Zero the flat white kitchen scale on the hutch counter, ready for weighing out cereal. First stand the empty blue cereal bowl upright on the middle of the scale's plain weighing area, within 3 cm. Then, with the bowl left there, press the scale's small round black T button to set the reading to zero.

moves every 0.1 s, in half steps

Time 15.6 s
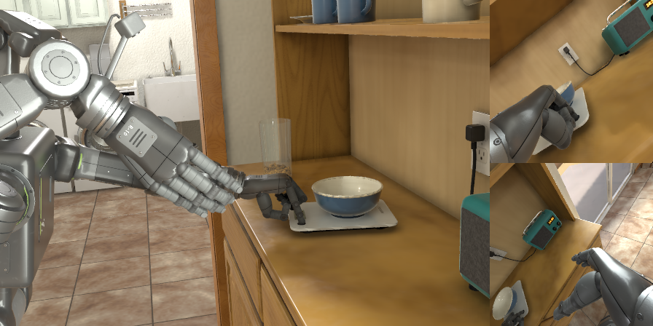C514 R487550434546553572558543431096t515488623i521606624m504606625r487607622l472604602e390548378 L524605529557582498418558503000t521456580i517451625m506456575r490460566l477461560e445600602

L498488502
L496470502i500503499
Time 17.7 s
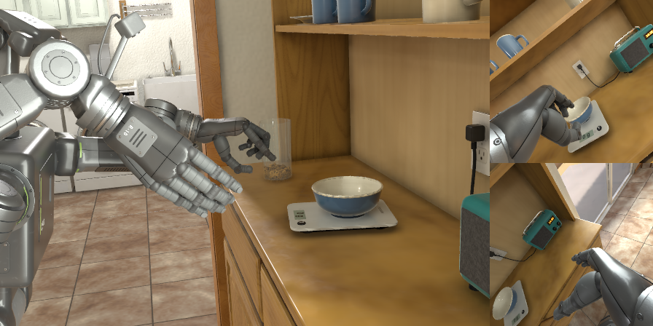C514 R487550434546553572558543431096t515488623i521606624m504606625r487607622l472604602e390547378 L504574530557582498418557503047t517485623i517413628m504432619r489446609l477459590e449584603

Lt497537506m500459515r499443526l494434525
Lt499517498i503488497m500478501r500468506l496451504
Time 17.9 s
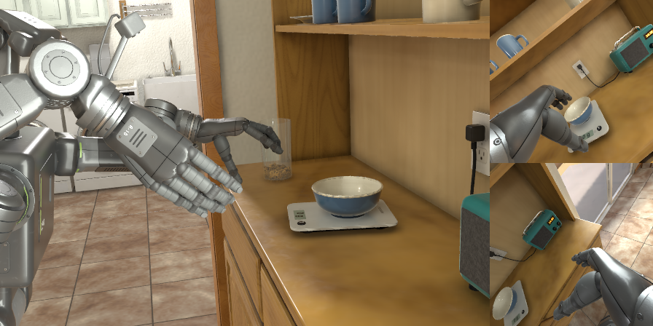C514 R487550434546553572558543431096t515488623i521606624m504606625r487607622l472604602e390547378 L504574530557582498418557503092t515508624i520400626m504403626r488405624l472410608e449584603

Lt500506498m500489499r500485498l499476493
Lr500491498l500492496
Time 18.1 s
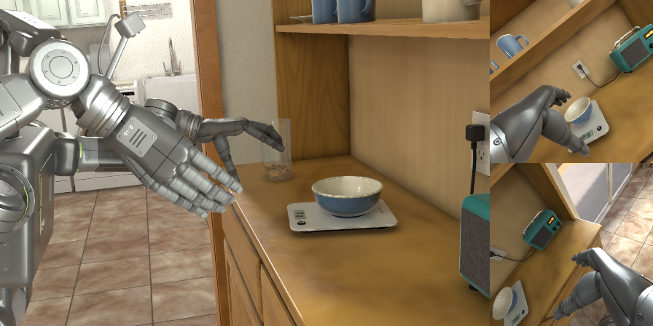C514 R487550434546553572558543431096t515488623i521606624m504606625r487607622l472604602e390547378 L504574530557582498418557503096t515511623i521395624m504396625r488398623l472399604e449584603

hold
hold
